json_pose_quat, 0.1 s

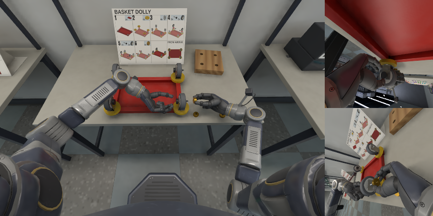R 474 -160 86, -3 100 0, 92 3 -38, 19, tips 15 28 125, 24 62 126, 6 61 126, -10 43 56, -22 42 51. L 469 -36 86, 4 -100 0, 50 2 87, 31, tips 15 -23 124, 24 -69 125, 7 -70 125, -10 -40 66, -21 -39 59. Base. Head 0 57. Camera 103 0 599, 54 0 -84, 0 -100 0
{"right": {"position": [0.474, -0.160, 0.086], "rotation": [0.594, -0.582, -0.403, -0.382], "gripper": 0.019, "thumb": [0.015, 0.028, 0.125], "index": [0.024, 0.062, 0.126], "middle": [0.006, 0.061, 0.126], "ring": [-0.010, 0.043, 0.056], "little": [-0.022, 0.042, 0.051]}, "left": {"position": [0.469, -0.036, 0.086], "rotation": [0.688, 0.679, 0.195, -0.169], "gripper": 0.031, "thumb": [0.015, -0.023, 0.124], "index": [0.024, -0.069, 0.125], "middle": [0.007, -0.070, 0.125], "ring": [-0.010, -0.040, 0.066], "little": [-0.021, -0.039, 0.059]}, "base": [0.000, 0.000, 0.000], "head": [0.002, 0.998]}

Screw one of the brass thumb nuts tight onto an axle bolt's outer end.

{"right": {"position": [0.474, -0.158, 0.086], "gripper": 0.004, "thumb": [0.017, 0.047, 0.119], "index": [0.021, 0.048, 0.121], "middle": [0.006, 0.055, 0.123], "ring": [-0.010, 0.044, 0.056]}, "left": {"position": [0.469, -0.035, 0.087], "thumb": [0.015, -0.024, 0.125], "middle": [0.007, -0.069, 0.125]}}
